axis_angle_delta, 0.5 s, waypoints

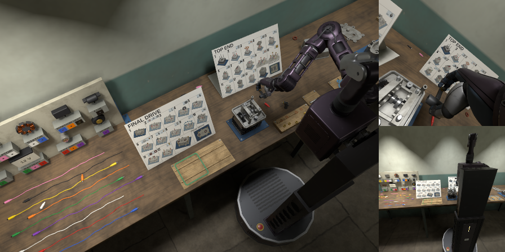R 410 -23 226, 1 9 -100, 100 -6 0, 42, tips 13 11 105, 20 65 106, 5 65 105, -8 35 47, -18 34 43. Base. Camera -155 648 1407, 44 -20 -88, -49 -87 -5

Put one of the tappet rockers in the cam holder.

position: 0.7 7.2 -1.5; rotation: 0.39 -0.13 0.91 2.8; gripper: 2.4; thumb: -0.1 1.0 -0.1; index: 0.0 -0.5 -0.1; middle: 0.0 -0.5 -0.1; ring: 0.0 0.0 0.0; little: 0.0 0.1 -0.1
base: 0.0 0.0 0.0
